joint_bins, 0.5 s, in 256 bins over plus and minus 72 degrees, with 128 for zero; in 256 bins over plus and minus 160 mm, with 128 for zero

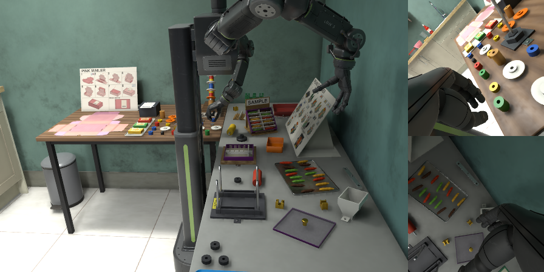R joints -43 129 21 99 119 -68 12, 420 -359 376, -70 -12 -71, 70 13 -71, 81, tips 13 -10 103, 18 89 104, 3 90 105, -11 90 102, -24 88 86. L joints 34 64 -125 128 -127 62 73, -24 264 99, -12 0 -99, 99 -7 -12, 12, tips 12 -27 104, 20 -51 106, 5 -52 106, -9 -34 55, -18 -33 49. Torso joints 834. Base. Camera 178 -1492 716, -13 92 -37, 99 12 -6

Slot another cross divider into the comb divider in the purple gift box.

128 128 128 128 128 128 128 255 128 128 128 128 128 128 128 128 128 128 128 128 128 128 128 132 159 136 113 146 121 75 37 128 128 128 128 128 128 128 128 128 128 128 128 128 128 128 128 128 128 128
